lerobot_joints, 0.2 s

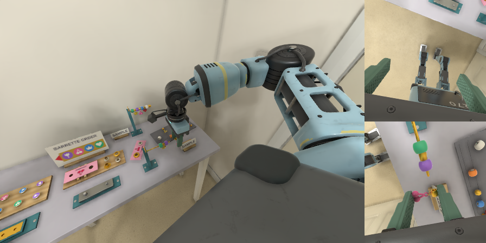R joints 136 49 -117 115 -81 74 -19, 453 -234 961, 1 2 -100, 99 -16 0, 39. L joints 156 39 -85 112 -47 104 -100, 331 155 1240, 0 0 -100, 0 -100 0, 110. Torso joints 432. Base. Head -37 40. Camera 168 -51 1351, 61 -45 -65, -60 -80 0
{"right_j1.pos": 136.1, "right_j2.pos": 48.8, "right_j3.pos": -117.1, "right_j4.pos": 114.8, "right_j5.pos": -80.5, "right_j6.pos": 74.1, "right_j7.pos": -19.5, "right_grip.pos": 35, "left_j1.pos": 155.8, "left_j2.pos": 39.3, "left_j3.pos": -85.4, "left_j4.pos": 112.4, "left_j5.pos": -46.9, "left_j6.pos": 104.3, "left_j7.pos": -99.7, "left_grip.pos": 100, "t1.pos": 431.6, "forward.pos": 0.0, "left.pos": 0.0, "turn_left.pos": 0.0, "pan.pos": -36.7, "tilt.pos": 40.5}

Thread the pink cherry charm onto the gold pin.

{"right_j1.pos": 135.6, "right_j2.pos": 46.7, "right_j3.pos": -116.2, "right_j4.pos": 114.7, "right_j5.pos": -80.3, "right_j6.pos": 74.0, "right_j7.pos": -20.0, "right_grip.pos": 29, "left_j1.pos": 155.9, "left_j2.pos": 39.2, "left_j3.pos": -85.4, "left_j4.pos": 112.4, "left_j5.pos": -46.8, "left_j6.pos": 104.3, "left_j7.pos": -99.7, "left_grip.pos": 100, "t1.pos": 431.6, "forward.pos": 0.0, "left.pos": 0.0, "turn_left.pos": 0.0, "pan.pos": -36.5, "tilt.pos": 40.4}
